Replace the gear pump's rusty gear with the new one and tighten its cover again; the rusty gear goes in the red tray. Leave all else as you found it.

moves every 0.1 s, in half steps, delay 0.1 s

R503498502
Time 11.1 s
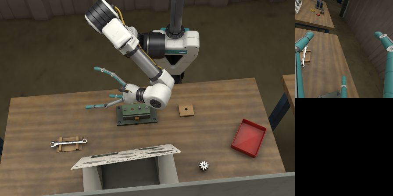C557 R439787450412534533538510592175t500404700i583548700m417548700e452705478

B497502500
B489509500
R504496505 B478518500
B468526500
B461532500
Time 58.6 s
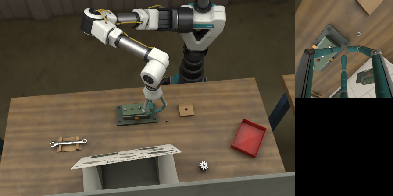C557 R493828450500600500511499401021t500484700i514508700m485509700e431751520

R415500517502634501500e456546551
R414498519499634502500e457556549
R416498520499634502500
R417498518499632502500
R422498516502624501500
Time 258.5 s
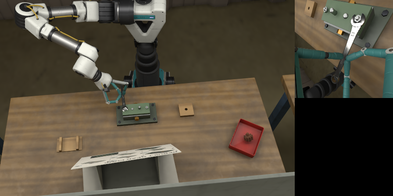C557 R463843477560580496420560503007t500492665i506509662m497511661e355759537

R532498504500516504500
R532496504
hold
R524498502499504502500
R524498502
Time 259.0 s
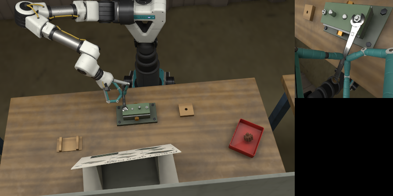C557 R464843477559580492420560509007t500492665i506509662m497511661e355758538

hold
hold
R529498502498506504500e499510497
R531498501498512504500e495512502
R533498502498512504500e498508499
R531498501e498506499
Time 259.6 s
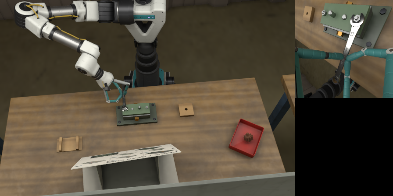C557 R465843477559580490421560512008t500493664i506510661m497512661e355759538

hold
hold
hold
hold
Re504488500
Re509474500
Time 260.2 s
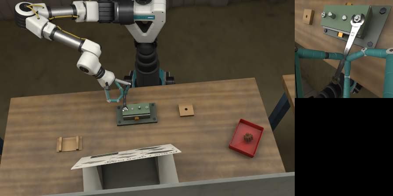C557 R466843477559580488421560514008t500493664i506510661m497512661e355759538

Re514464499
R528496499501504503500e525444496
R533498498501510503500e548412492
R531496497501514503500e550410496
Re539432499
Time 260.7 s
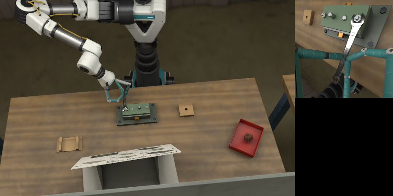C557 R466843477559580488422560516008t500493664i506510661m497512661e359750537

R527496497
hold
hold
hold
R519498499498488504500e479538497
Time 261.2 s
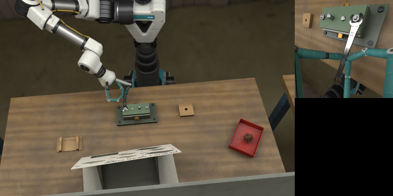C557 R466843477558580485422560520008t500494664i506511661m498513661e363741538

R509498500498476504500e462570499
R500498500498466504500e453590499
R491498500498462504500e461586497
R485498498498462504500e471572495
R481498497499462502500e478558495
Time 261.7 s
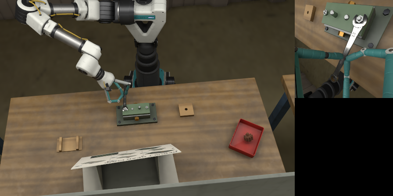C557 R465843477559580496420560504006t500491665i504508662m496510662e357755536

R485498498499472502500e486540497
hold
hold
hold
hold
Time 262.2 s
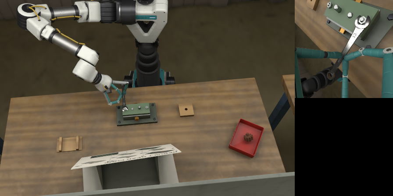C557 R463843477559581504420559493005t500489667i503505663m495507663e356759535

hold
hold
hold
R504498502497504496500
R505498503498506492500t500514491i490491494m511490494
R503498506
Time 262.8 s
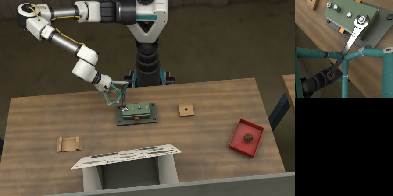C557 R463843477560580502421560493005t500489667i504505663m495507663e355761536

R501498510
R500498512
R499498513e487520516
R498498515e483528518
R498498517e483532518
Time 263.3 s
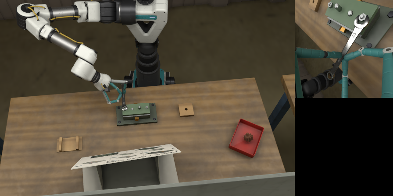C557 R462843479562578501422562494004t500489667i504505663m495506663e353764539

R498498515e486522517
R498498515e489516517
Re491512513
hold
hold
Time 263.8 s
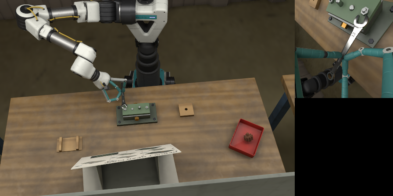C557 R462843481562578501422562494004t500488667i504505663m495506663e351766541

hold
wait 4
R501474503498500499500
R500454500497498501500
R490442490497482505500e508480493
R479446479497460510500e525466463
